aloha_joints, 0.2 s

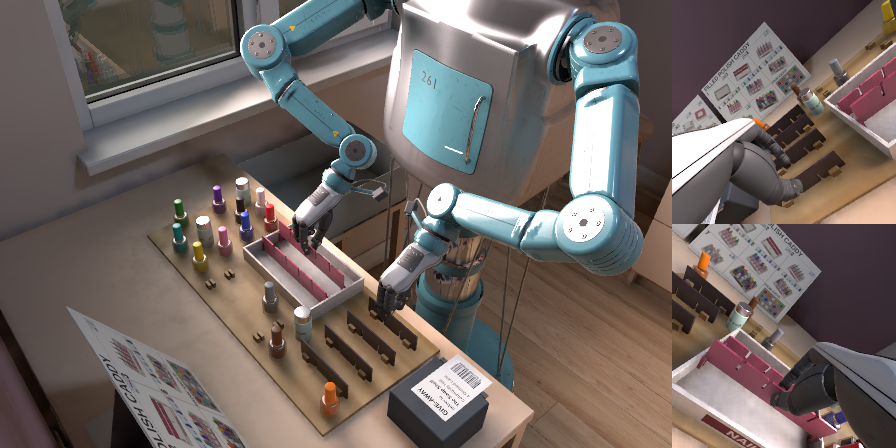R joints 72 22 -121 113 12 -85 123, 392 -79 67, 13 1 -99, 99 -9 13, 0, tips 15 41 125, 16 54 126, 7 45 63. L joints 64 39 -113 122 5 -83 112, 374 152 69, 9 0 -100, -99 -11 -9, 14, tips 15 -27 125, 15 -68 125, 6 -43 74. Torso joints 397. Base. Camera 947 677 922, -49 -59 -64, -78 63 1
[1.123, 0.687, -1.972, 2.131, 0.081, -1.453, 1.953, 0.15, 0.015, -0.027, 0.125, 0.015, -0.068, 0.125, 0.006, -0.043, 0.074, 1.264, 0.378, -2.118, 1.981, 0.204, -1.491, 2.138, 0.00, 0.015, 0.041, 0.125, 0.016, 0.054, 0.126, 0.007, 0.045, 0.063, 0.397, 0.000, 0.000, 0.000]

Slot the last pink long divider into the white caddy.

[1.123, 0.687, -1.972, 2.131, 0.081, -1.453, 1.953, 0.14, 0.015, -0.027, 0.125, 0.015, -0.067, 0.125, 0.007, -0.044, 0.074, 1.252, 0.371, -2.119, 1.963, 0.196, -1.485, 2.140, 0.01, 0.016, 0.049, 0.121, 0.017, 0.046, 0.123, 0.007, 0.044, 0.063, 0.397, 0.000, 0.000, 0.000]
